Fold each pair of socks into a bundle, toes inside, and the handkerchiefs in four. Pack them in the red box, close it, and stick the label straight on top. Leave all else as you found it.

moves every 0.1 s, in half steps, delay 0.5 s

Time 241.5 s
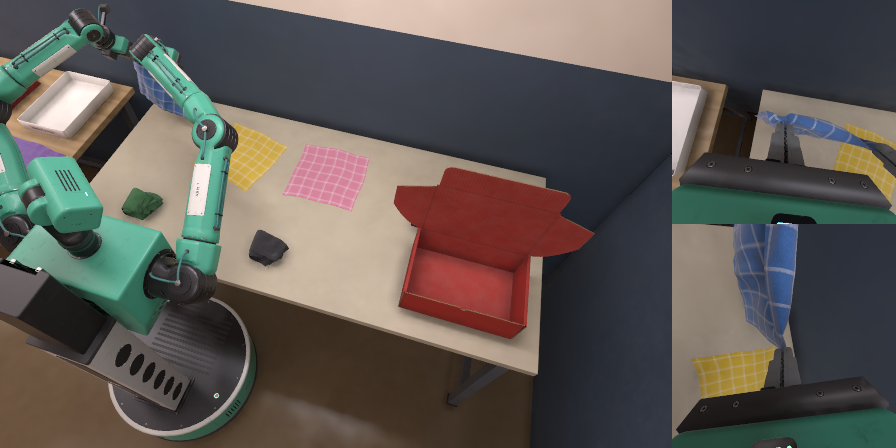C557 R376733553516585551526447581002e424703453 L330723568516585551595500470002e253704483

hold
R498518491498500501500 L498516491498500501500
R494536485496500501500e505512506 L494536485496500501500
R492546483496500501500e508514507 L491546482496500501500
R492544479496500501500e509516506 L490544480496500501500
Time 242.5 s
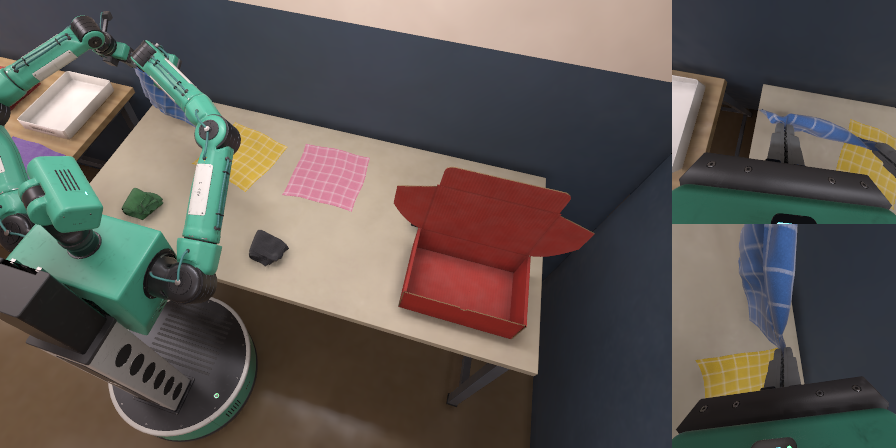C557 R374740551516586549526449582002e426705454 L328730566515586549595500470002e250707483

R486540448488500504500 L486540448490500503500
R485540446488500504500 L485540446488500504500
R486540445490500503500 L485540446488500504500
R488538447490500503500e514514502 L484540445490500503500
R486536448491500504500e511512502 L485538444490500503500
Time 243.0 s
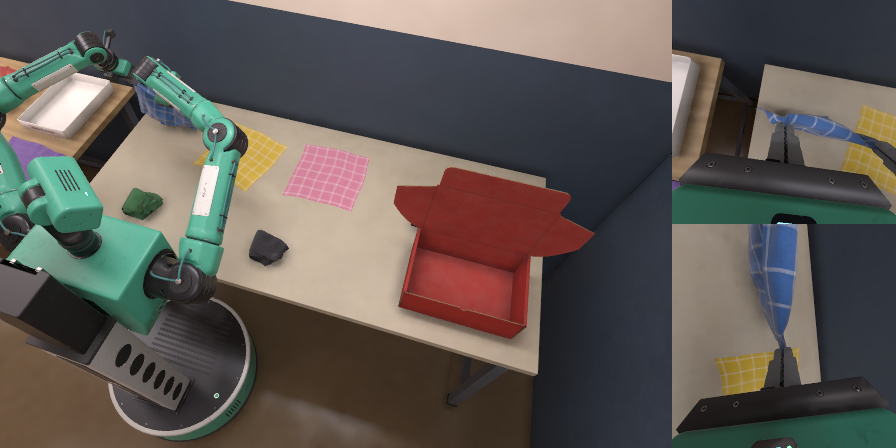C557 R371752543513590542527456586002e431708454 L326742558513590542595500470002e245710481

R484536449488500504500e510516503 L485538446488500504500
R487536452488500504500e506518505 L484538449488500504500
R489534456488500504500 L486538451488500504500
R490534457490500503500 L486538451488500504500
R490532460488500504500 L488538451488500504500
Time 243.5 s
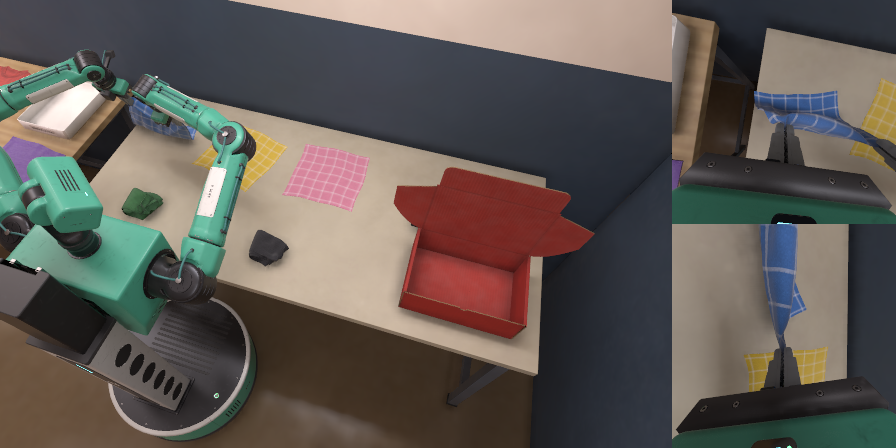C557 R367764529511594533528465590002e436712454 L321754544510594533595500470002e237715478

R488534461488500504500 L488536451488500504500e487510492
R488532461488500504500 L486536451488500504500e490508493
R490530460488500504500 L486534451488500504500
R491528462488500504500 L486536451488500504500
R490526463488500504500 L486536451488500504500
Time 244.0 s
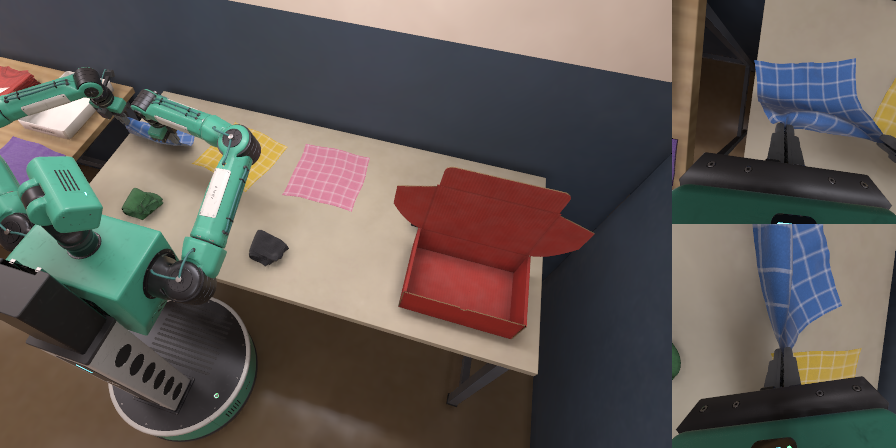C557 R364774517507597523529475592002e439715455 L317765531507597523595500470002e231719475

R490522463488500504500 L487534452488500504500
R490518463488500504500e500512503 L486532451490500503500
R491512462490500503500 L485530446492500503500
R490508460494498502500 L484528445492500503500
R491506464494500502500 L486528451492500503500e486506488
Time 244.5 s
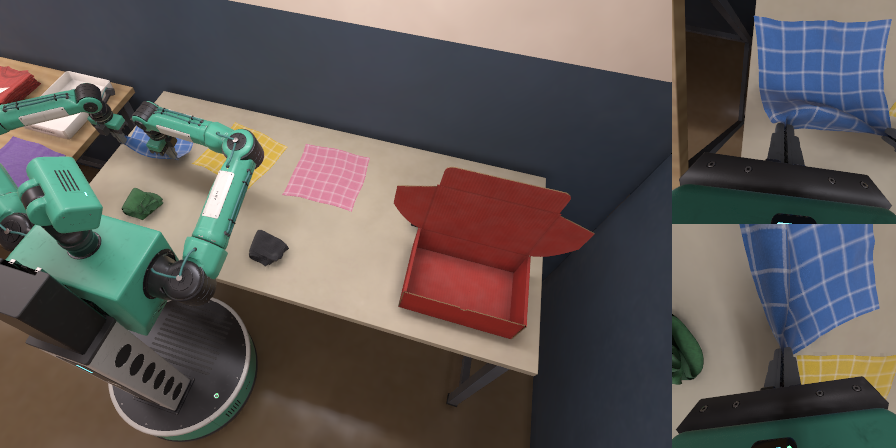C557 R360783507504599512530487594002e440721456 L313775518504599512595500470002e227722473

R494508472494500502500 L488528461494500502500e491506492
R498514484496500501500 L496526478496500501500
R501520494 L500528493
R501526502498500501500 L502528499
R502528503 L501524502
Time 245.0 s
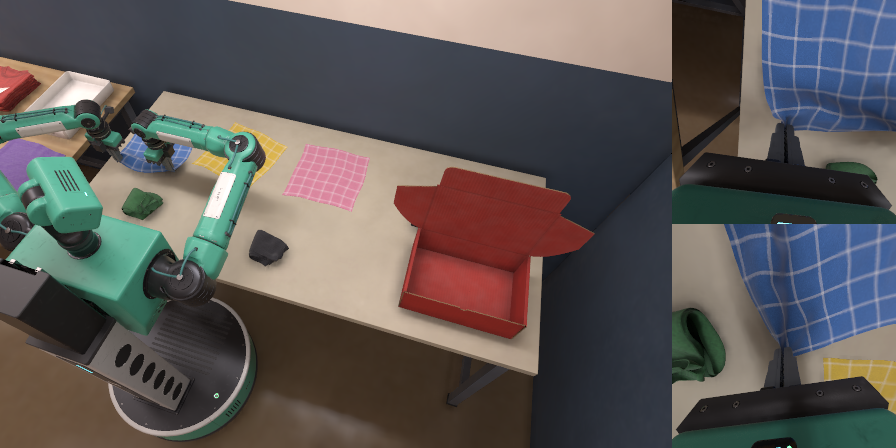C557 R357788497501600503530497595002e441724457 L309785505501600503595500470002e222727469

R503518500 L501512502
L502502499
hold
hold
hold
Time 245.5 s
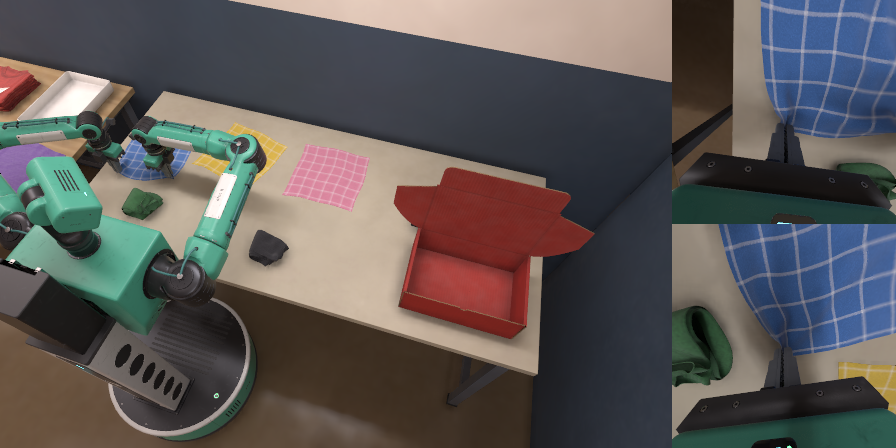C557 R356793494500600500530500595002e441727457 L307793500500600500595500470002e221729468

hold
R502498499
hold
R502498499
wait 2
R502504499 L502502499
R500508497502500499507 L502506499500500500507
R499506496 L499504498
R498502491500500500507 L494500499500500500510
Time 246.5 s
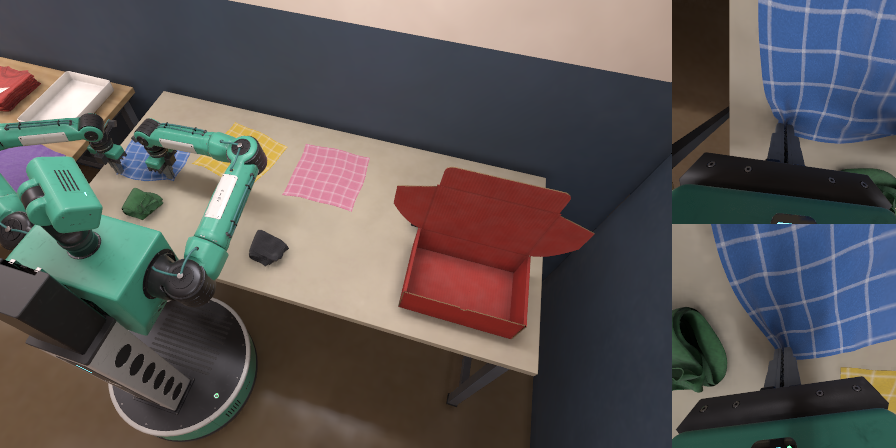C557 R357796495500600500530500595002e441729458 L307795500500600500595500470002e221730469

R497502490 L491500502
R499502488500500500508 L491500502500500500509
R499502488 L491500502
R497502490500500500508 L491500502501500502509
R497502490 L491500502
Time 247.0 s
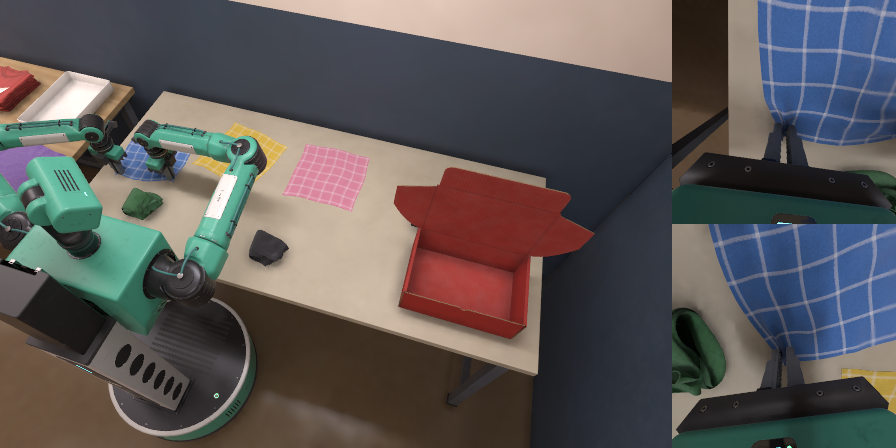C557 R356797494501600500530500595015e441729458 L307796500500600500595500470018e221730469

R500502490498500501508 L491500502500500500509
R499502488 L491500502
R497502490 L493500500
R500502493
L499500498
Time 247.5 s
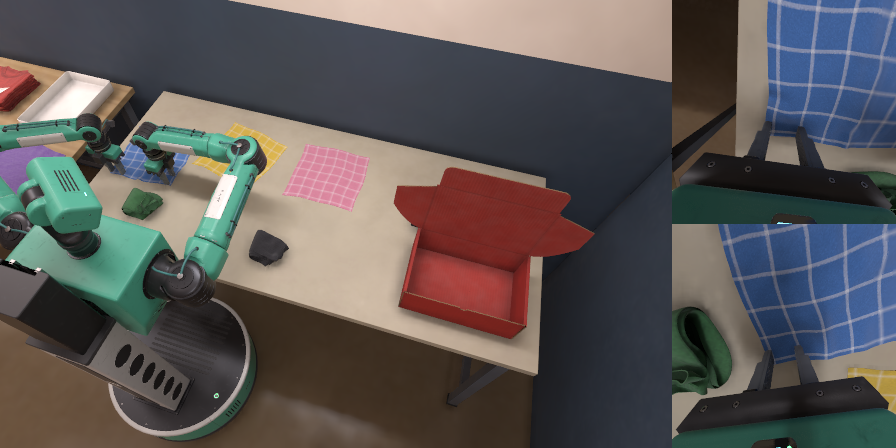C557 R356797492501600501530499595031e441729458 L305796501500600500595500470036e219731467

hold
hold
R502472496e502484496 L500474497
R502446496e498468494 L499450498500502500500
R502450496500508500500 L500450500500514500500
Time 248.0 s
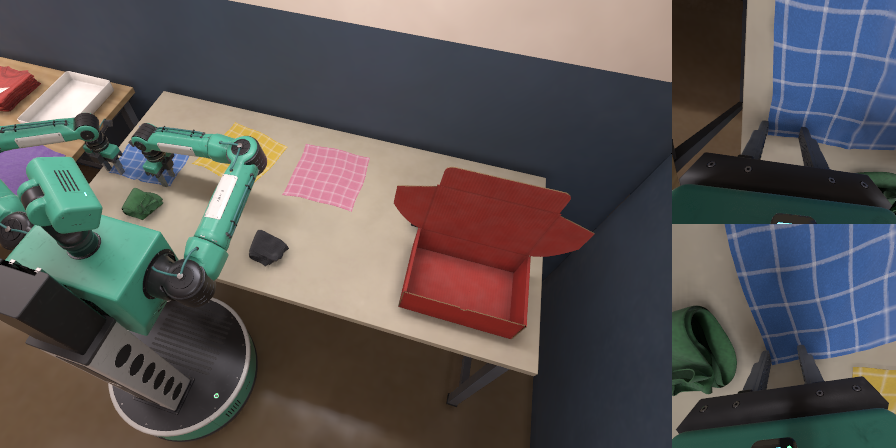C557 R355797491500600500530500595039e441729458 L303796502500600500595500470045e218732466

R499472496500516500500 L500468503500528500500
R499484498500518500500 L502478509500534500500
R499486498500518500500 L501480514500536500500e506488505
R499486496500518500500 L499480518500536500500
R498488494500520500500 L500480520500536500500
R495490494500520500500 L500482523500536500500
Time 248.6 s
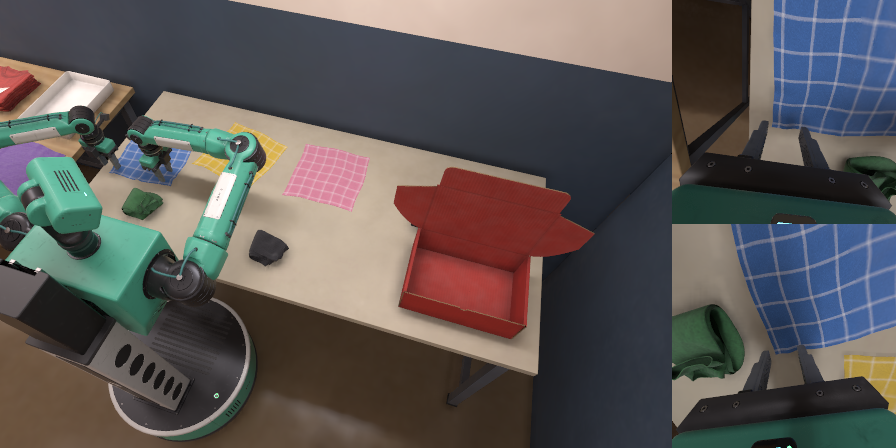C557 R355788490500600500534500594039e441724457 L302788502500600500593500463045e217730465

R495490494500518500500 L500484527500536500500
R496490495500518500500 L501486532502534499500
R496490495500518500500 L501486532502536499500
R494492495500518500500 L500488533501536502500
R494492495500518500500 L501488534501534502500e515490514
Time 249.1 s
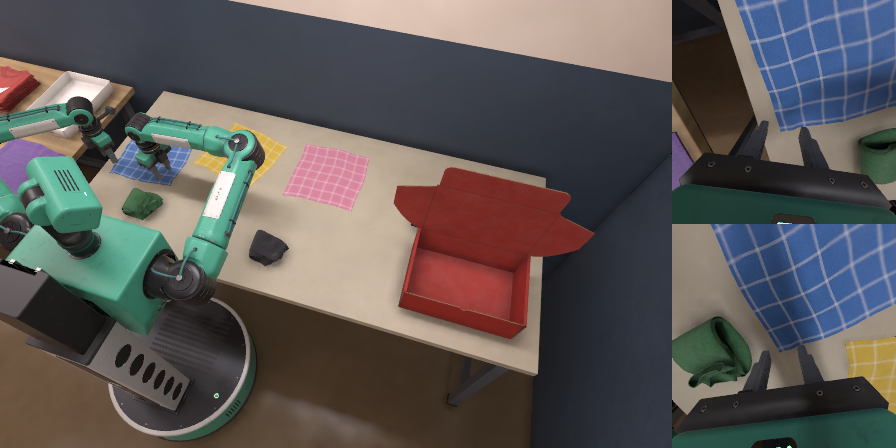C557 R354785490500600500550500586039e441721456 L302783507500600500575500434045e219728466

R494494495500520500500 L503488538500534500500e519488516
R494494495500520500500 L503488538500536500500
R494494495500518500500 L502490536500536500500
R494494495500518500500e494490499 L502492536502536499500
R494496495500518500500 L504494535502536499500
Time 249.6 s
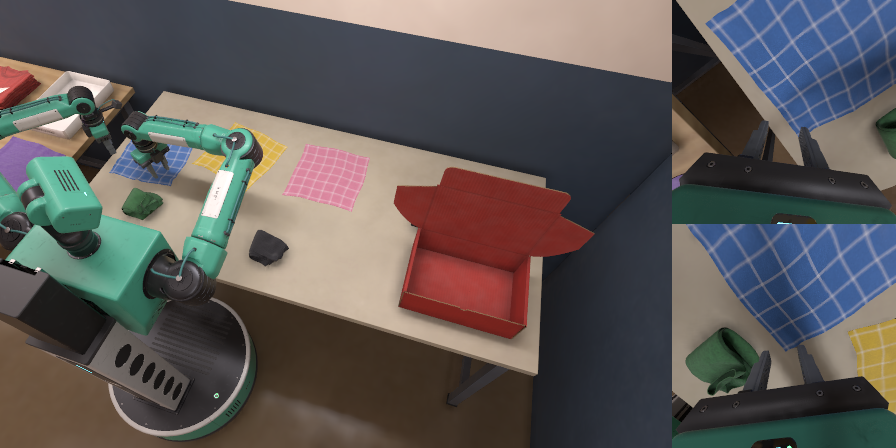C557 R353783489500600500564500577039e439719456 L302780516500600500549500413045e222727469

R492496496500520500500 L505494534502534499500
R493498498501520502500 L506494531500534500500
R493496498501518502500 L506494531500536500500
R493496498500518500500 L508496527503536500500
R492498499500518500500 L507496522503534500500e517496512
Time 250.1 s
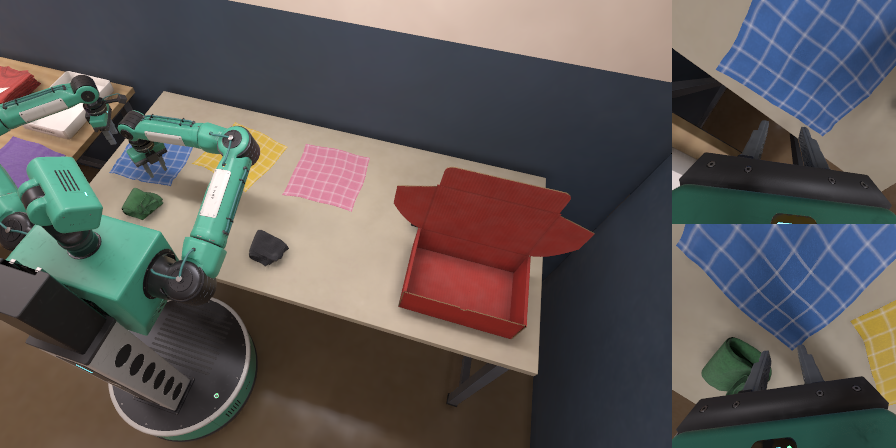C557 R351782488500600500577500564039e437717456 L302777527500600500517500401045e226726473

R493498500500518500500 L508496521500536500500e521494514
R494498499500518500500 L510496520500536500500e522496516
R493498500500518500500 L513500518500536500500
R491498502500516500500 L516500515502536499500
R490498500500516500500 L518498517502536499500
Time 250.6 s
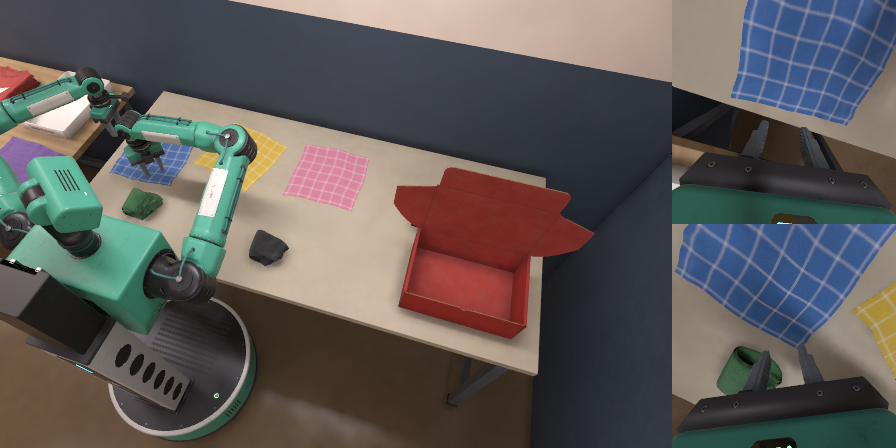C557 R348782488500600500587500549039e436716456 L303777535500600500484500401045e231726477

R490498500500518500500 L521496514500536500500
R488500501500518500500 L524498512500536500500
R490500503500516500500 L524500512500536500500
R487498502500516500500e481494502 L527500512502536499500e528496517
R487498502500518500503 L530498510502536499500
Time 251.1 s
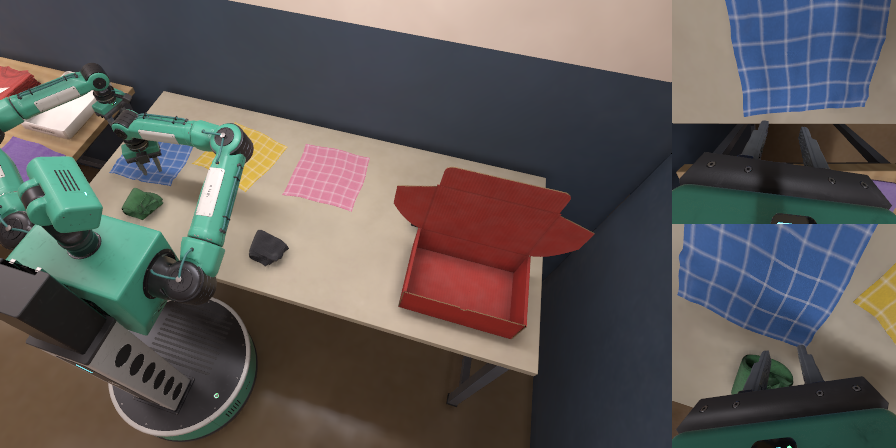C557 R346782489500600500594500534039e433715456 L306777541500600500452500412045e235725480

R486498501502518499500 L532498509502536499500
R487498502502518499500 L532500509500536500500
R485498504500518500500 L536502508500536500500
R485498504501516502500 L538502507500536500500
R484500505501516502500 L539502506502536499500
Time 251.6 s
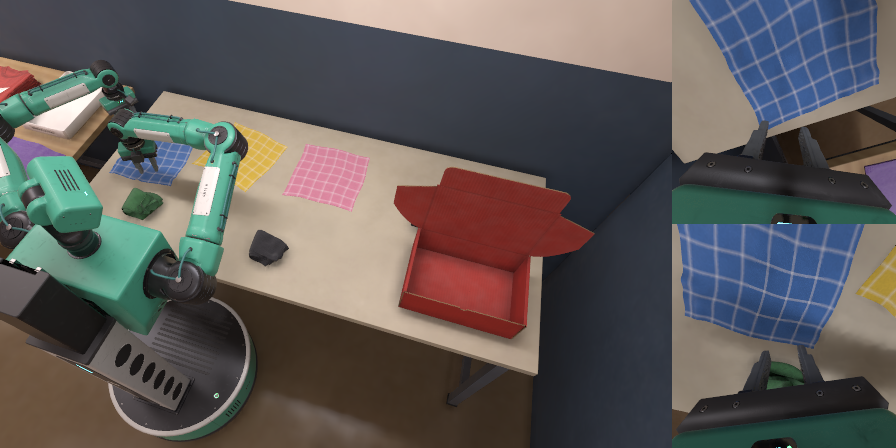C557 R342782490500600500598500518039e429714457 L313777545500600500425500434045e242725484

R484500505500518500500 L539502506502536499500e534498515
R482500503500518500500 L541502504500536500500
R482498503500516500500 L542502503500536500500
R482498503500516500500 L544504502500536500500
R482500503500518500500 L544504502502536499500
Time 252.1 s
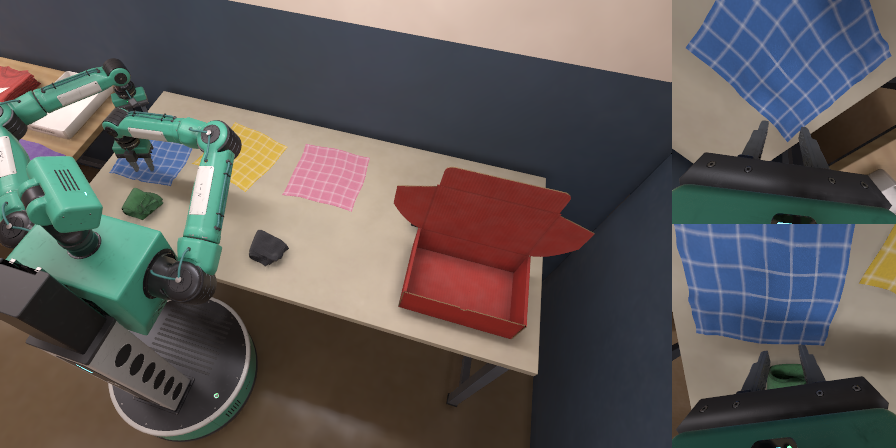C557 R338782492500600500600500502042e424713457 L322778548500600499407500463045e249726489

R482500506500518500500 L546504501502536499500
R481500504500516500500 L547506500500536500500
R481500504500516500500 L549508498500536500500e545502514
R482500506501516502500 L546508498502534499500
R490500503501510502500 L529502498502522499500
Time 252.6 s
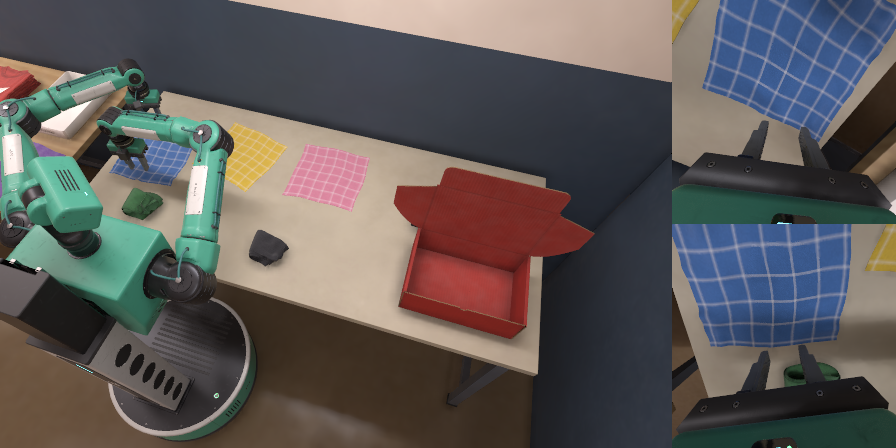C557 R333782493500600500599500486042e419713458 L333779550500600499400500497045e259726493

hold
R500498497
hold
R500502497e494498499 L498502497501498502500
R504524495500498500500 L487526492501496502500
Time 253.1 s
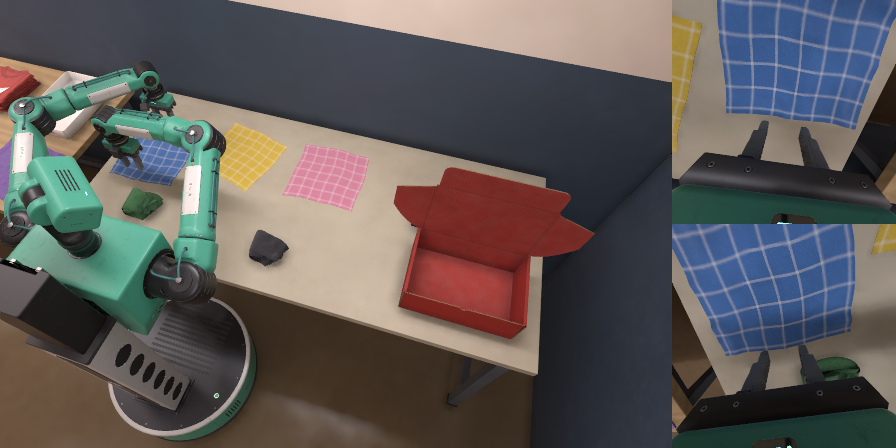C557 R328783496500600500596500471042e413714458 L345782550500600500404500529045e269727496

R502548493500494500500 L476548488500492500500
R502552493500494500500 L476552488500490500500
R502542496500494500500 L484540492500492500500
R502528496 L494528495
R502522496 L499520496500498500500e505508504
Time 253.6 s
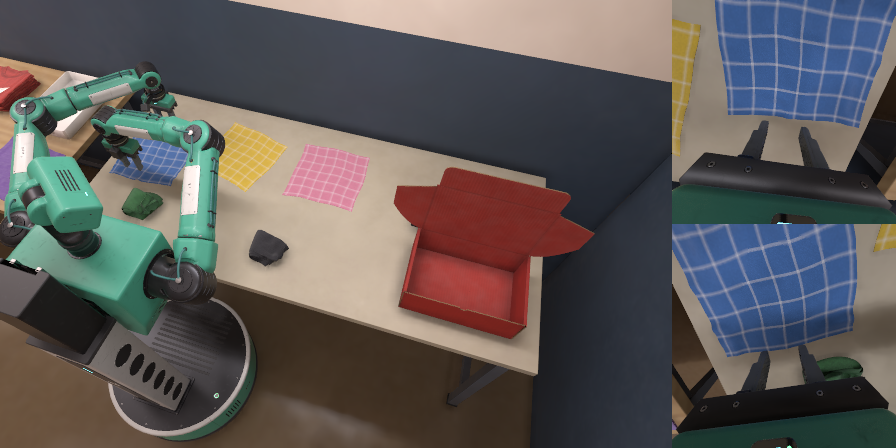C557 R328784496500600500596500470042e412714458 L345783550500600500405500530045e270727497

R502514496 L500514497e504504502
R500508497 L500508497e504504502
R500504497 L500504497500500500497
hold
hold
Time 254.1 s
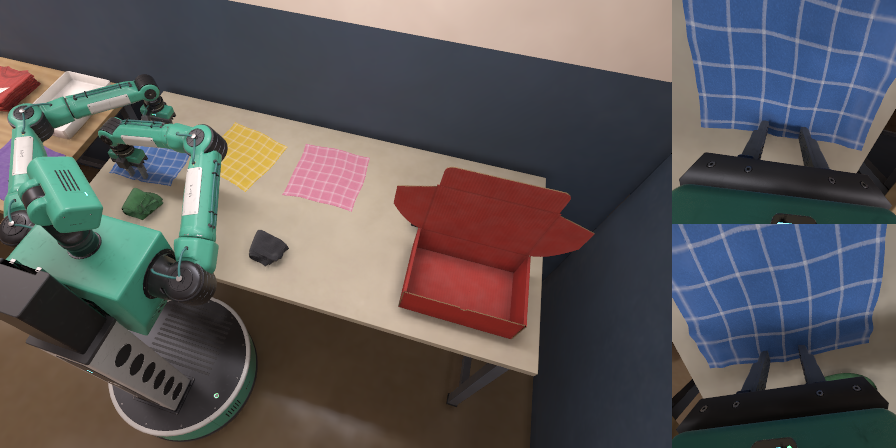C557 R328795495500600500597500475042e412720460 L340794549500600500403500524045e264733496

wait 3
R500504497500500500496 L502504499500500500496
hold
hold
R502506499501500502497
hold
hold
